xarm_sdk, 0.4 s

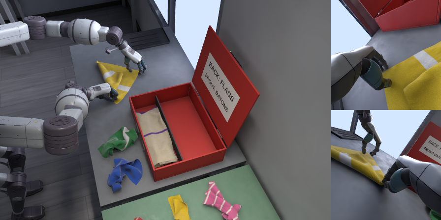R 739 59 29, 33 12 -94, 94 10 34, 0, tips 17 57 150, 29 65 154, 6 66 153. L 929 237 20, 1 0 -100, -80 60 -1, 39, tips 21 -28 153, 30 -87 155, 6 -88 154. Base. Camera 691 -1050 1254, 20 59 -78, 95 -32 0
right.set_servo_cartesian([738.5, 58.8, 29.1, 160.2, -4.6, 97.6])
right.set_gripper_position(0)
right.move_thumb(17.0, 57.2, 150.1)
right.move_index(28.8, 65.0, 154.3)
right.move_middle(6.0, 65.7, 153.1)
left.set_servo_cartesian([928.7, 237.3, 20.4, -179.5, 0.2, -126.9])
left.set_gripper_position(280)
left.move_thumb(21.0, -27.8, 152.9)
left.move_index(29.8, -86.9, 154.5)
left.move_middle(5.8, -87.8, 154.3)
base.move(0.0, 0.0, 0.0)

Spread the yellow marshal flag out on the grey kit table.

right.set_servo_cartesian([738.8, 58.8, 29.0, 160.2, -4.6, 97.6])
right.move_thumb(24.5, 77.7, 140.8)
right.move_index(28.7, 46.5, 145.8)
right.move_middle(6.8, 58.2, 149.6)
left.set_servo_cartesian([928.6, 236.8, 18.4, -179.3, 0.1, -126.9])
left.set_gripper_position(76)
left.move_thumb(22.9, -47.4, 149.0)
left.move_index(29.8, -73.8, 151.6)
left.move_middle(5.8, -80.4, 152.6)
base.move(0.1, -0.1, 0.0)
